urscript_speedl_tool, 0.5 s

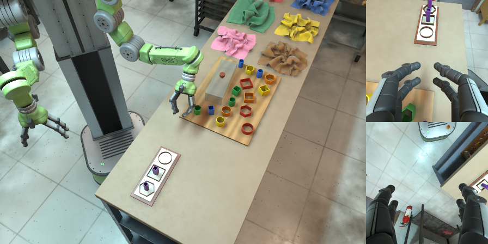R -530 964 624, 4 99 -11, 98 -1 22, 126, tips 18 -74 147, 18 74 147, -18 74 147, -18 -74 147. L -35 1129 853, -23 78 -58, -93 0 37, 26, tips 18 21 147, 18 -21 147, -18 -21 147, -18 21 147. Base. Camera 1237, -2 82 58, 100 2 0

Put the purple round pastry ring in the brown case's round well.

speedl(in_tool([0.000, 0.001, 0.000, 0.00, 0.00, 0.00]), a=5) # right
rq_move(0) # right
set_thumb([0.000, 0.000, 0.000]) # right
set_index([0.000, 0.000, 0.000]) # right
set_middle([0.000, 0.000, 0.000]) # right
set_ring([0.000, 0.000, 0.000]) # right
speedl(in_tool([-0.168, 0.004, -0.101, -0.14, -0.16, 0.20]), a=5) # left
rq_move(202) # left
set_thumb([0.000, 0.000, 0.000]) # left
set_index([0.000, 0.000, 0.000]) # left
set_middle([0.000, 0.000, 0.000]) # left
set_ring([0.000, 0.000, 0.000]) # left
set_base([0.000, 0.000, 0.000])
